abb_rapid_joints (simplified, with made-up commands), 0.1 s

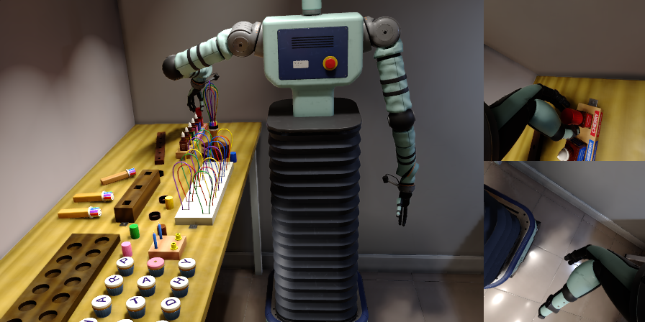R joints -11 13 0 45 34 -51 17, 55 -335 555, -67 24 -70, 64 -27 -72, 81, tips 13 -10 103, 18 89 104, 3 90 105. L joints 15 70 -27 93 69 -85 103, 414 507 925, -11 -17 -98, -55 -81 20, 35, tips 12 -16 104, 20 -64 106, 6 -63 105. Torso joints 369. Base. Camera -1852 30 1588, 92 12 -37, 10 -99 -6
T_ROB_R: MoveAbsJ [-11.2,12.7,-0.2,45.3,34.3,-51.0,17.1], v10, fine, tool0;
T_ROB_R: g_MoveTo 80.6;
T_ROB_R: Set_thumb [12.6,-10.4,103.3];
T_ROB_R: Set_index [17.8,89.0,104.3];
T_ROB_R: Set_middle [3.4,89.7,105.3];
T_ROB_L: MoveAbsJ [14.8,69.7,-26.6,92.6,69.1,-85.2,102.9], v10, fine, tool0;
T_ROB_L: g_MoveTo 34.8;
T_ROB_L: Set_thumb [12.2,-16.1,104.5];
T_ROB_L: Set_index [20.0,-63.8,105.7];
T_ROB_L: Set_middle [5.5,-63.2,105.1];
Set_torso [369.3];
Set_base [0.0,0.0,0.0];

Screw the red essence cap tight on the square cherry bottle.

T_ROB_R: Set_thumb [12.6,-10.3,103.3];
T_ROB_R: Set_middle [3.4,89.6,105.3];
T_ROB_L: MoveAbsJ [14.5,69.9,-26.5,92.9,69.1,-85.2,103.1], v20, fine, tool0;
T_ROB_L: g_MoveTo 34.7;
T_ROB_L: Set_thumb [12.4,-16.3,104.4];
T_ROB_L: Set_index [19.2,-63.2,105.6];
T_ROB_L: Set_middle [5.5,-63.3,105.0];
